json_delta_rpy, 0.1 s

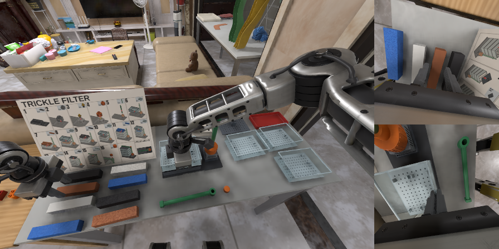R 355 11 846, 0 0 -100, -99 -16 0, 3. L 292 420 815, 0 0 -100, 99 12 0, 39. Base. Camera 119 -2 1314, 68 -2 -74, -3 -100 0

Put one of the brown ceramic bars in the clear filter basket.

{"right": {"position": {"x": -0.3, "y": 0.0, "z": -4.2}, "grip": 0.00}, "left": {"position": {"x": 0.3, "y": 0.1, "z": -6.7}}}
